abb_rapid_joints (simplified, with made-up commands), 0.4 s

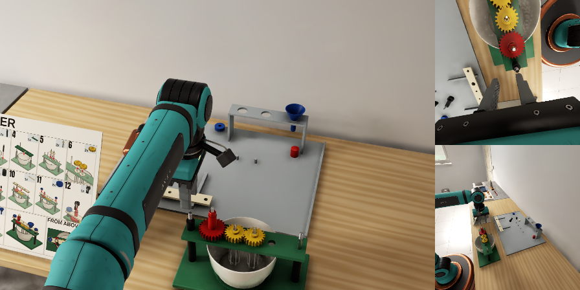R joints -5 -15 105 0 89 -91, 502 35 1041, 0 0 -100, -99 -10 0, 32. Base. Camera -219 -282 1801, 74 26 -62, 33 -94 0
MoveAbsJ [-4.6,-14.6,105.4,-0.1,89.2,-91.1], v10, fine, tool0;
g_MoveTo 32.4;
Set_base [0.0,0.0,0.0];

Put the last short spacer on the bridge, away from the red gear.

MoveAbsJ [-8.7,-4.2,97.8,-0.1,86.3,-87.0], v300, fine, tool0;
Set_base [0.0,0.2,0.0];
